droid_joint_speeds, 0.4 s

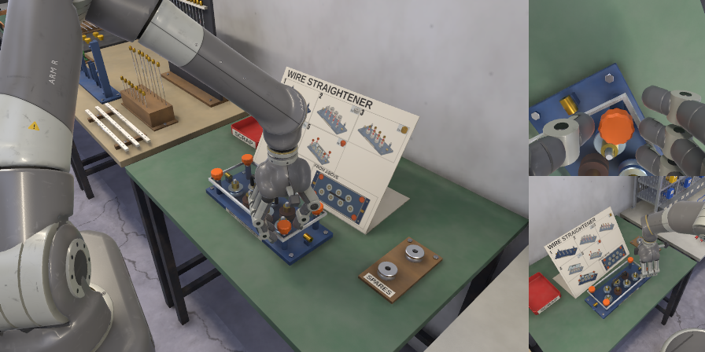R joints -68 46 -59 118 39 57 161, 503 160 92, 0 0 -100, -94 35 0, 40, tips 0 -32 176, 30 30 178, 0 30 178, -30 30 178. Torso joints 768. Base. Camera 161 -420 725, 37 71 -60, 88 -48 -4

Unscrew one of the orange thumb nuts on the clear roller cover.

[0.00, 0.01, 0.00, -0.01, 0.00, 0.01, 0.03, 0.77, 0.000, 0.012, 0.000, 0.000, -0.016, 0.000, 0.000, -0.014, 0.000, 0.000, -0.016, 0.000, 0.000, 0.000, 0.000, 0.000]
